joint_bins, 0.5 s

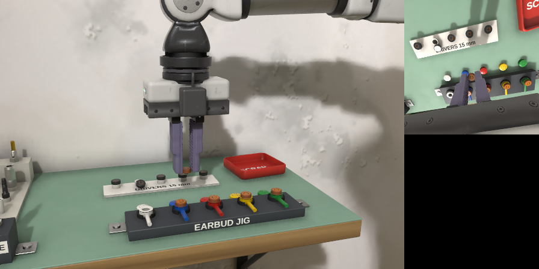R joints 45 105 -86 112 105 -87 80, 683 99 61, 0 1 -100, -23 -97 -1, 14. Torso joints 514. Camera 224 342 240, 83 -49 -25, -51 -86 0

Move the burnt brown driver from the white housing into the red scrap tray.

159 120 126 101 119 122 67 23 128
